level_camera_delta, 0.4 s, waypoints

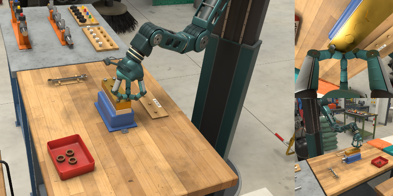R -8 685 1022, 0 100 0, 82 0 57, 8, tips 0 -13 136, 11 6 135, -10 6 136. Base. Camera 807, 5 55 83, 100 -9 0

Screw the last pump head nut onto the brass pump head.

R498503499500557499492t500511492i485490486m514491488
